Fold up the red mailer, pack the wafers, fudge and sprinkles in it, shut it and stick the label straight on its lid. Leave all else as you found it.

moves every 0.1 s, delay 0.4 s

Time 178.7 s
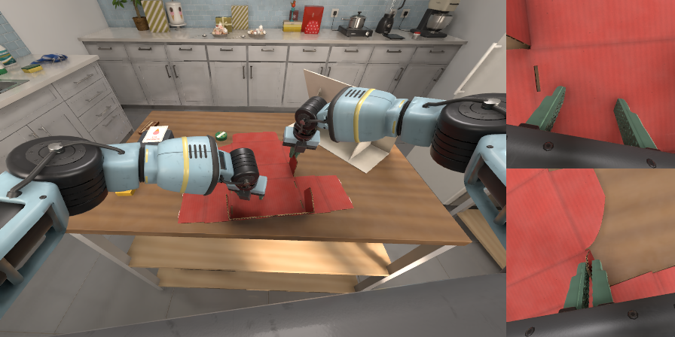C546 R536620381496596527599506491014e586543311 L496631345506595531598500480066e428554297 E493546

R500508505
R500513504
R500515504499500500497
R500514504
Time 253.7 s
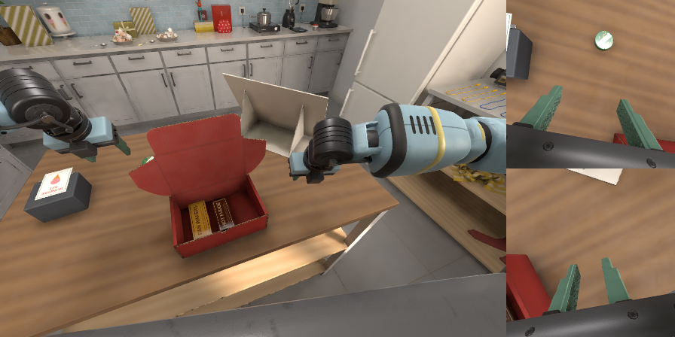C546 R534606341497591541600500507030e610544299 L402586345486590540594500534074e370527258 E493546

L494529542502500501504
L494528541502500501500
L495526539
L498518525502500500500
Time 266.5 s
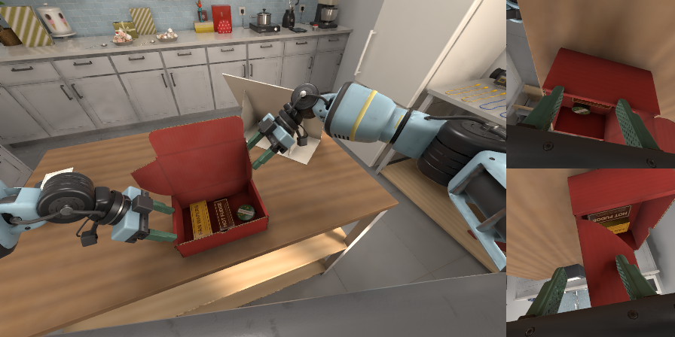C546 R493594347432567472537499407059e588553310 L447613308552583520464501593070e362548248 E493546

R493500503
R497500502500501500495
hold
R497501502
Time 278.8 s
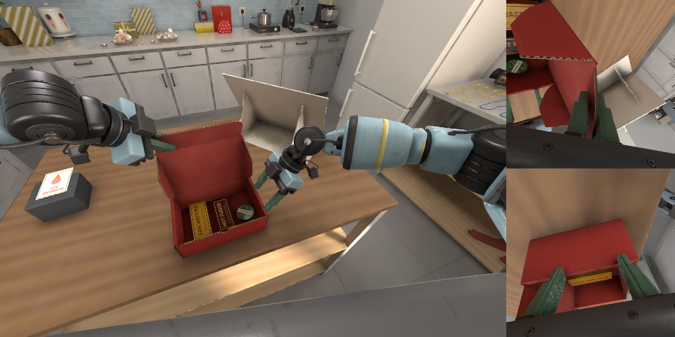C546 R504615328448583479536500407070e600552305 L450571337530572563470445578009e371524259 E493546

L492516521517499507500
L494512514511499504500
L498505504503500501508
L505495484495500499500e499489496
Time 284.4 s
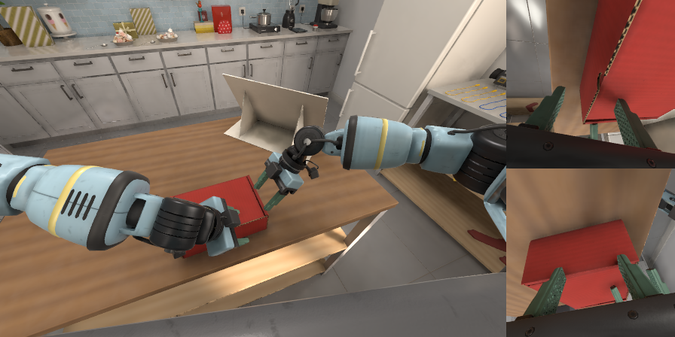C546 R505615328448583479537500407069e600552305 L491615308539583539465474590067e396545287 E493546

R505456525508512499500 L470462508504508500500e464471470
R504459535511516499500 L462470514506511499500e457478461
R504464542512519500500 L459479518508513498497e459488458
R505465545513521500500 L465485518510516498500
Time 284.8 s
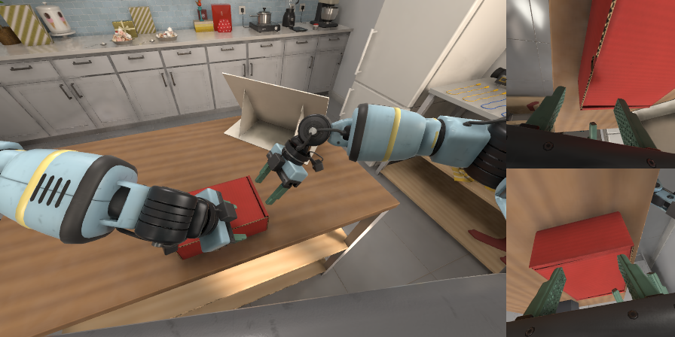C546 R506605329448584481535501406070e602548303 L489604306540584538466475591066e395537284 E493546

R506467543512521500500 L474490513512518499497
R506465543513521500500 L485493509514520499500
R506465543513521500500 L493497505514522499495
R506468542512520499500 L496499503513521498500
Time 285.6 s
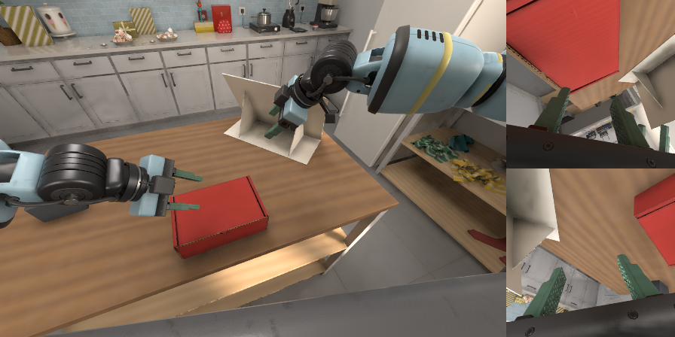C546 R510572365456580541480536409070e602527302 L467590316561570537508448585055e370529259 E493546

R508490549504505500500 L496499502514522498500e495535494
R508496550501502500496 L496499501514522498495
R507502549 L497500501514522498500
R506502540 L497499502514522498496
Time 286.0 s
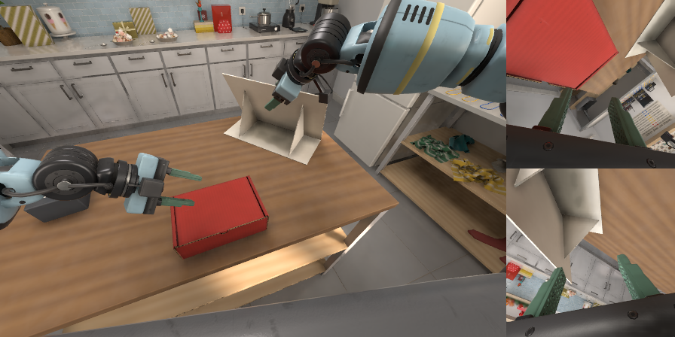C546 R513562384468572562459548423070e594522304 L465589317573562530530432567046e366537255 E493546

R503503520 L497500501514522498500
L497499500515522498495
R500501500 L496499500515522498500
L497500501513519498500
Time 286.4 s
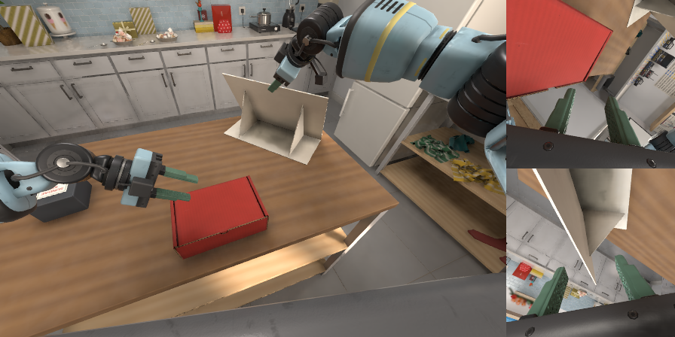C546 R516560405470571564457550425063e582525309 L464588317582554516546420538037e365550253 E493546

L498501501507510499500
hold
hold
hold
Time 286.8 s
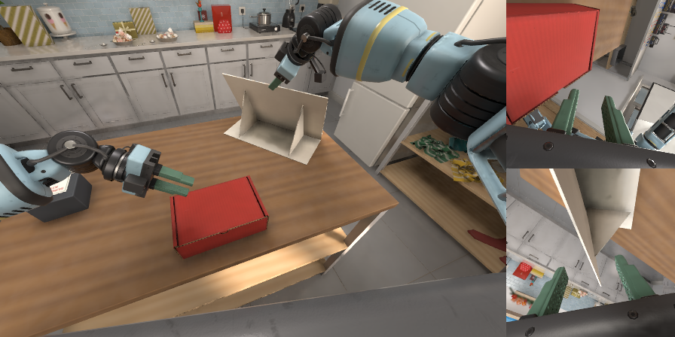C546 R516560408470571564457550425063e578527310 L462587318586551501550414508032e367556256 E493546

hold
hold
L501501500
R500500499
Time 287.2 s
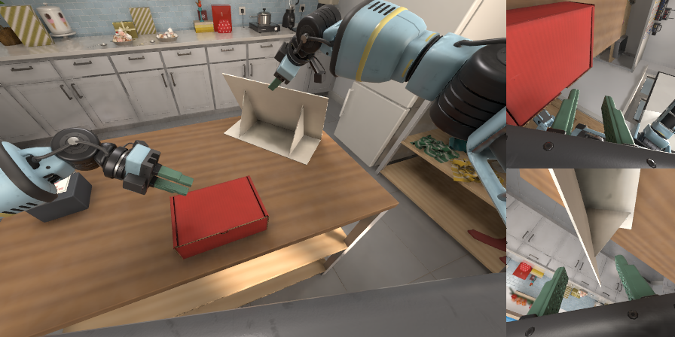C546 R516560408470571564457550425063e578527310 L462587318587550497550413498032e368557258 E493546

hold
L500500500
hold
R501505504500500500485
R504514512
R505523518500500500477
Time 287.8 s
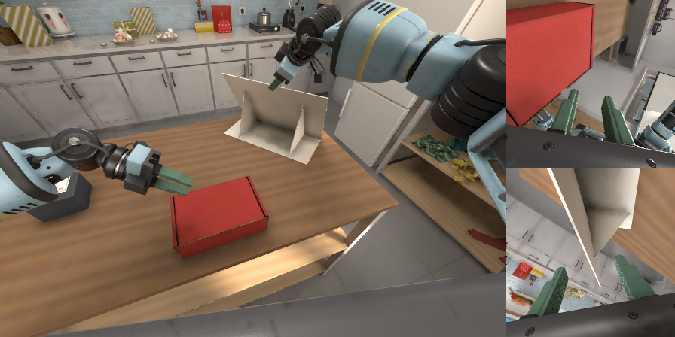C546 R516560408470571564457550425063e578527310 L462588318587550497550413498032e368557258 E493546

R506525519
R506523517500500500488
R507522513
R505519509
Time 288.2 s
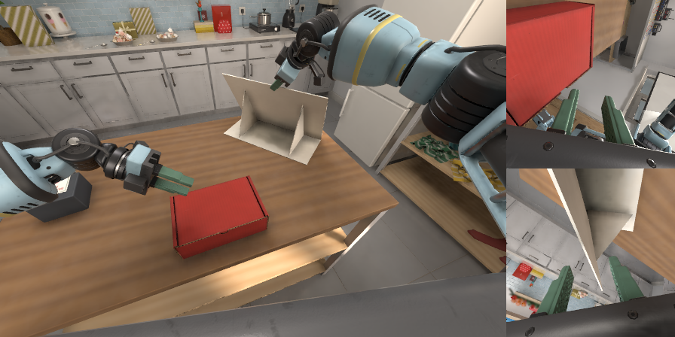C546 R517564411470571564457550425041e576529311 L462588318587550497550413498032e368557258 E493546

R503510505
hold
hold
R500500500500500500478
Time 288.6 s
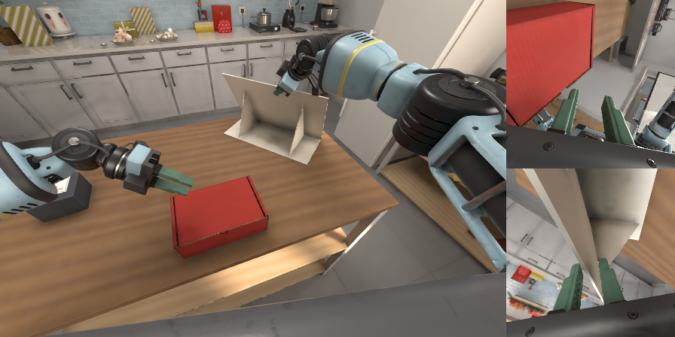C546 R520574418470571564457550425022e570537313 L462588318587550497550413498032e368557258 E493546

R501500500
hold
hold
R500500500500500500500
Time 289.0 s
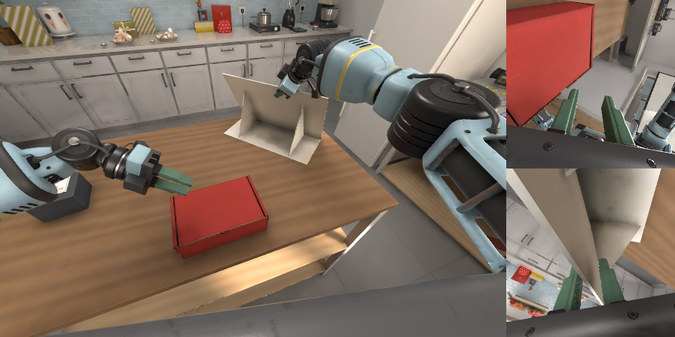C546 R520576418470571564457550425021e568539313 L462588318587550497550413498032e368557258 E493546

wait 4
R500499500
hold
hold
R497491498
R492484497500498500500
R480485493501494500500
R470494488501491500500
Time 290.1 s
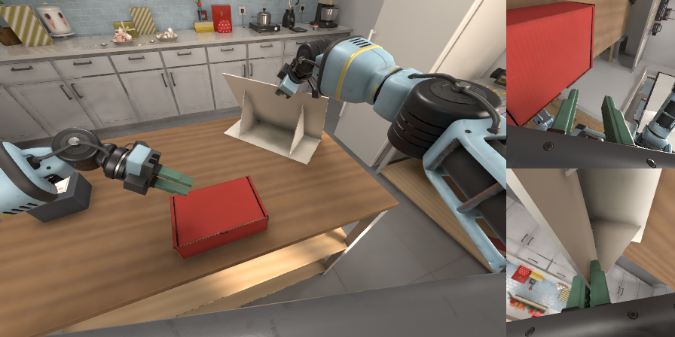C546 R520575418470571564457550425003e569539313 L462588318587550497550413498032e368557258 E493546

R464498486501490500500
R463498486501490500500
R462499485501490501500
R463499485501490501500
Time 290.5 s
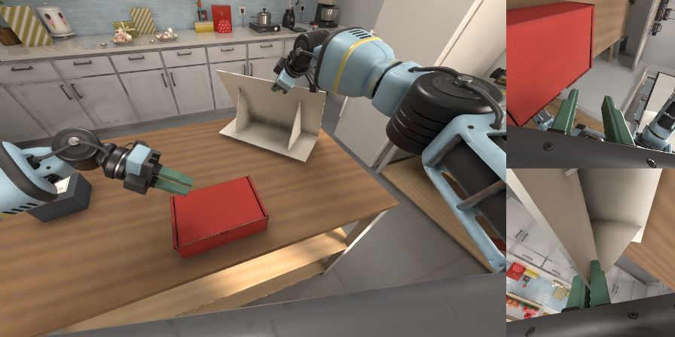C546 R514571416467571562462550422003e567536313 L462588318587550497550413498032e368557258 E493546

R463499485501490500500
R464500486501490500500
R463500486501490500500
R465500486501490500500
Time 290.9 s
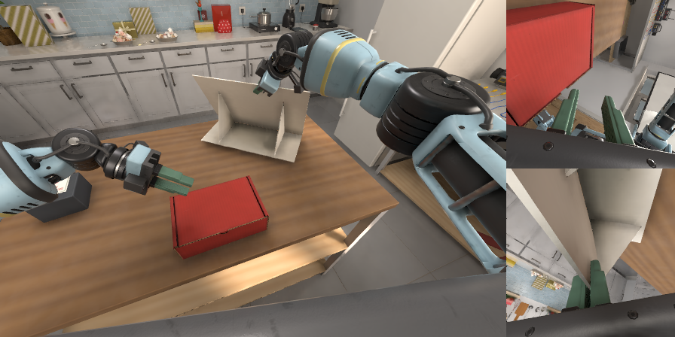C546 R498571409457571556474550417003e563537313 L462588318587550497550413498032e368557258 E493546

R472502489501492500500
R482507492500495501500
R492510497
R498510499
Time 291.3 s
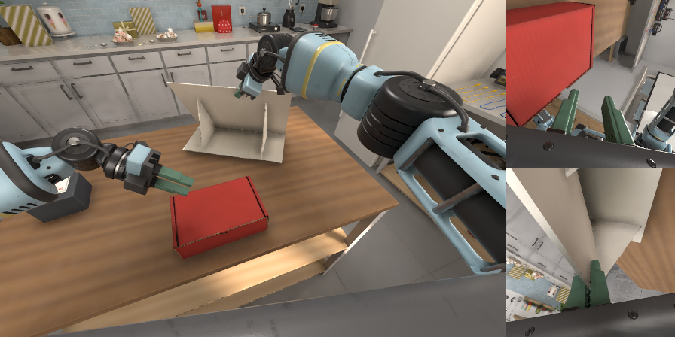C546 R482571402449571549488550414003e555538312 L462588318587550497550413498032e368557257 E493546

R500505500501500500500
hold
hold
hold
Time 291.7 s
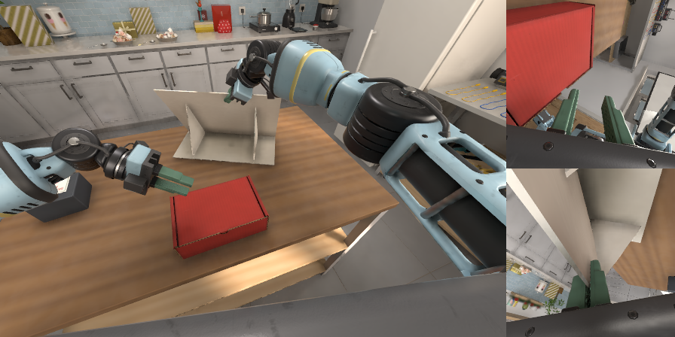C546 R475574399446571545493550414003e550540312 L462588318587550497550413498032e368557258 E493546

R500500500500500500527
hold
hold
hold
R500499500500500500507
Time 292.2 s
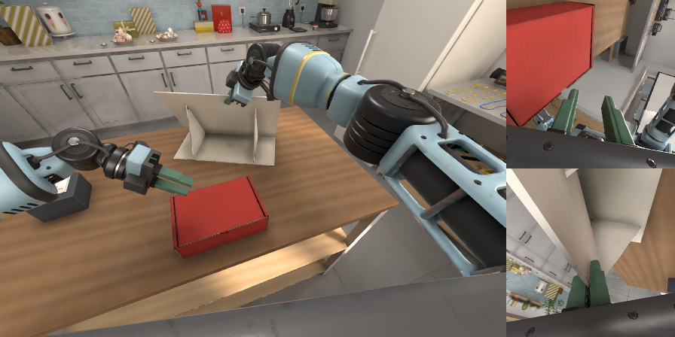C546 R475575399446571545493550414003e550541312 L462588318587550497550413498032e368557258 E493546

R499487493
R499475485500499500507
R502471480e524477500
R506475477500499499500
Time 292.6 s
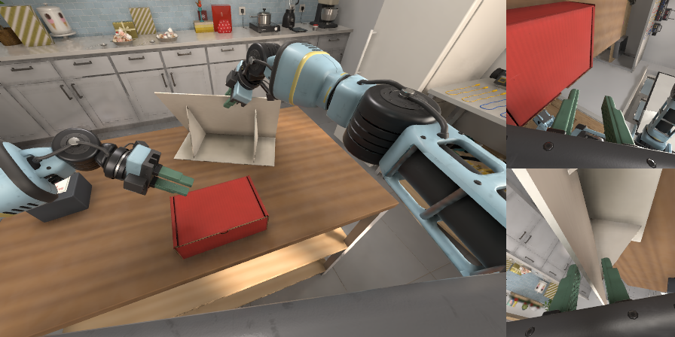C546 R475575399446571545493550414030e550541312 L462588318587550497550413498032e368557258 E493546

R516485471499496495500
R526496465498493491504
R532502462498492490500
R534504461498492490500
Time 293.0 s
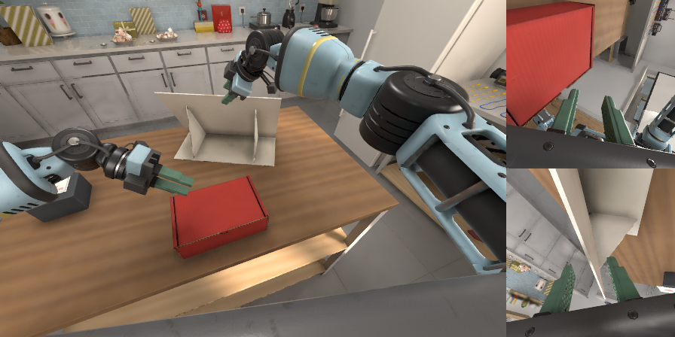C546 R475567394446571545494550414044e557534312 L462588318587550497550413498032e368557258 E493546

R534505461497492490500
R534505462497492490504
R534506462498492490500
R534505462498492490500e532492486
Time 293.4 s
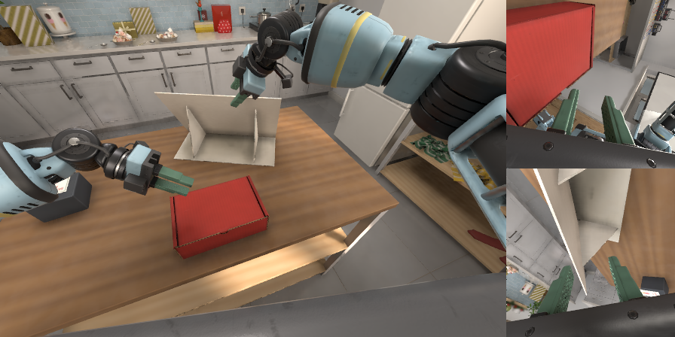C546 R485563380450577540506549413048e574527311 L462588318587550497550413498032e368557258 E493546

R535505462497492489500e529491485
R535504462497492489504e529494484
R534505462498492490500e527496484
R534505462498492490500e526496483
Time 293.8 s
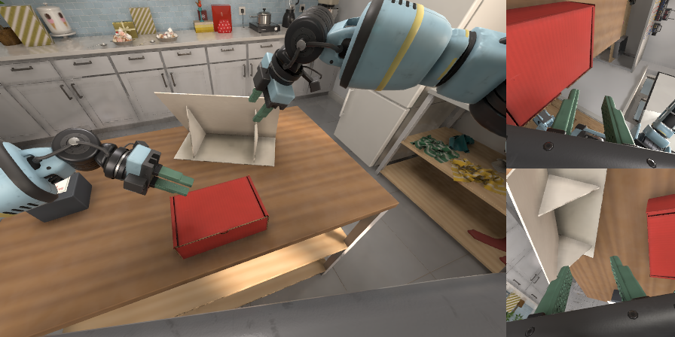C546 R501565363458584533523545414052e591524306 L462588318587550497550413498032e368557258 E493546

R535505462497492490500e526498482
R535504462497492490504e524499482
R535504463498492489500e523499481 Le500496501
R532505465498492490500e521500482
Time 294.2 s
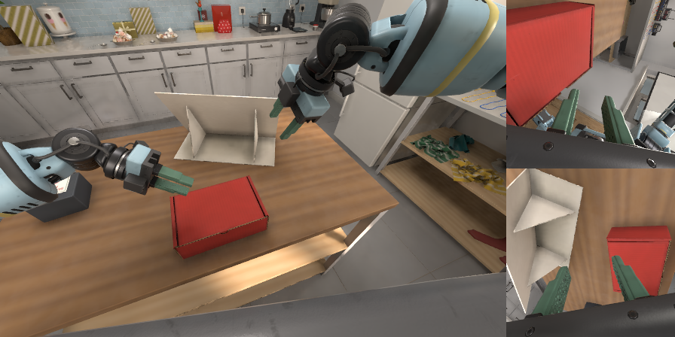C546 R516567347468591527539539416056e604521299 L462588318587550497550413498032e368557258 E493546

R520501479498495494500
R507501493
R500501500
hold
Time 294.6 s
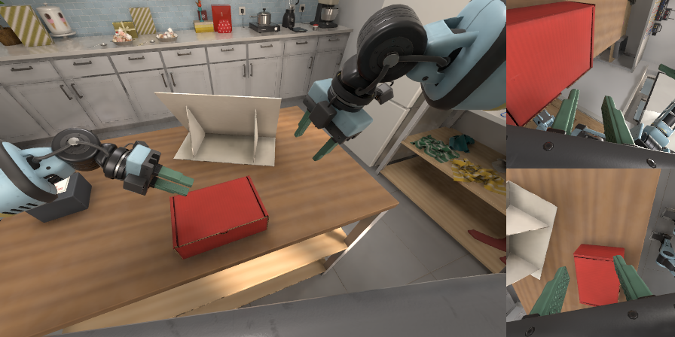C546 R532569330479595521553529421060e615521290 L462588318587550497550413498032e368557258 E493546

hold
B500501500
B499503500
B498506501
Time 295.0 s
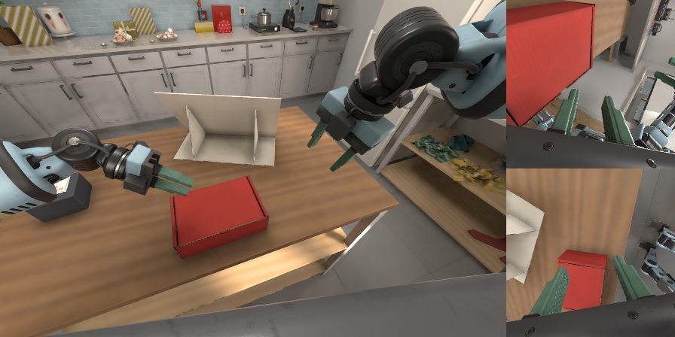C546 R537570325483597519558525423060e619521287 L462588318587550497550413498032e368556258 E493546

B498508501
B498510502
B498512502
B497514502
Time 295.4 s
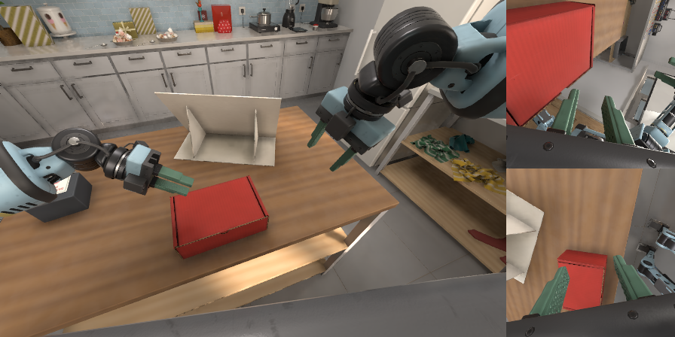C546 R537570325483597519558525423060e618521288 L462588318587550497550413498032e368556258 E493546

B496516502
B495518503
B495520503
B495522503
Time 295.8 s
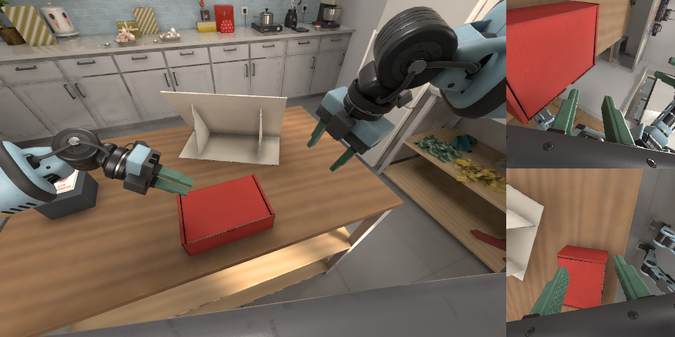C546 R537570325483597519558525423060e618521288 L462588318587550497550413498032e368556258 E493546

B495523504
B494525504
B494527504
B493529504
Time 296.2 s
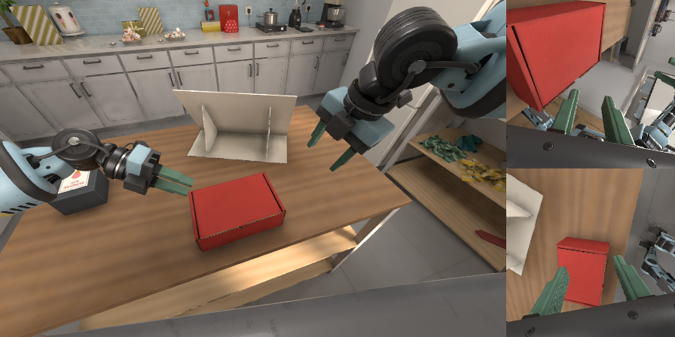C546 R537570325483597519558525423060e618521288 L462588318587550497550413498032e368556258 E493546

B493530505
B493531505
B492533505
B492534505
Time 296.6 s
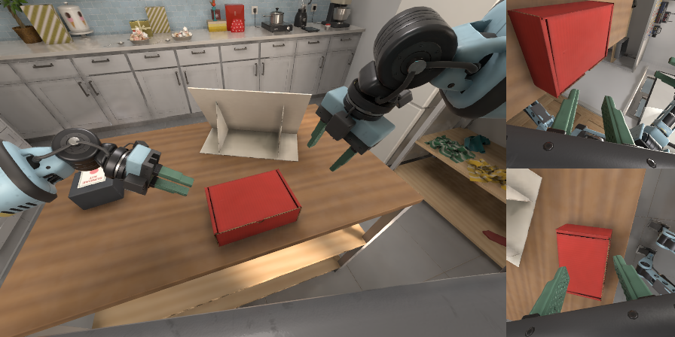C546 R537570325483597519558525423060e618521288 L462588318587550497550413498032e368556258 E493546

B492535505
B492536505
B491537506
B491538506
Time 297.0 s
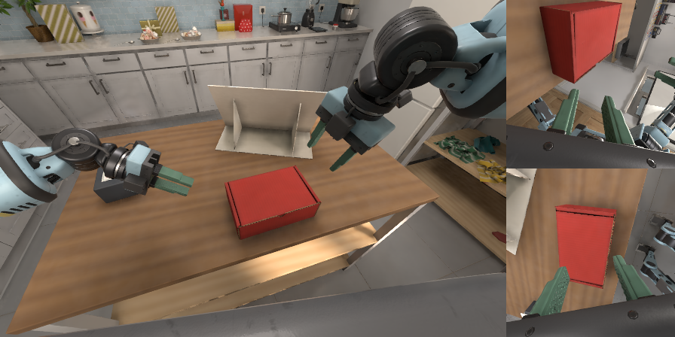C546 R537570325483597519558525423060e616521287 L462588318587550497550413498032e366556257 E493546

B491539506
B491539506
B491540506
B490540506
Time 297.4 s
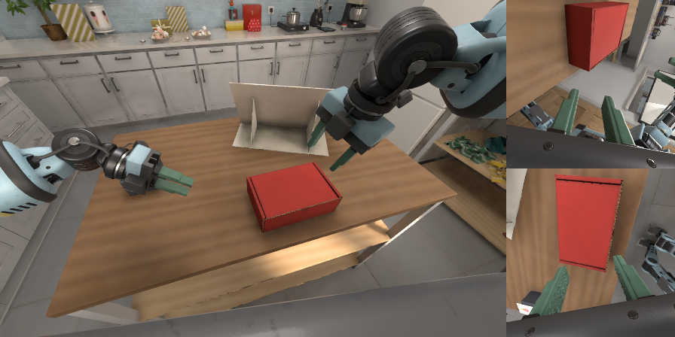C546 R537570325483597519558525423060e616521287 L462588318587550497550413498032e366556256 E493546

B490540506
B491540506
B491540506
B491539506
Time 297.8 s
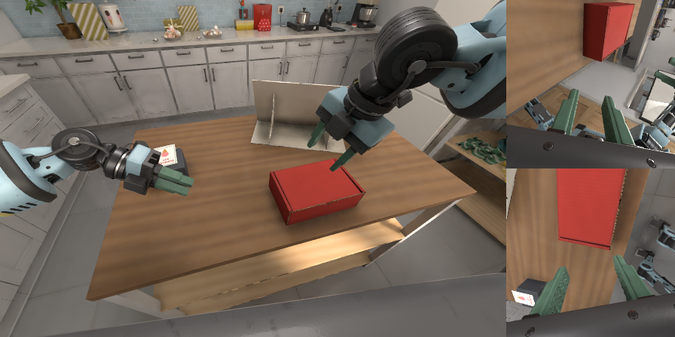C546 R537570325483597519558525423060e618521288 L462588318587550497550413498032e368556258 E493546

B491539506
B491539506
B490539506
B491538506
